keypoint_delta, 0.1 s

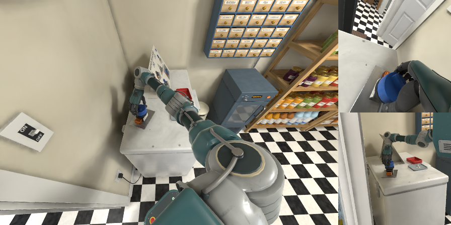R -185 554 486, 1 100 1, -43 1 -90, 77, tips 14 2 124, 21 94 125, 4 94 126, -13 88 122, -28 91 108. Base. Head -40 50. Camera 651, 0 77 64, 100 0 0

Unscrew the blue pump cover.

R500500499505500511494500489t500492500i500505500m500505500r501511500l500509496 B500500500
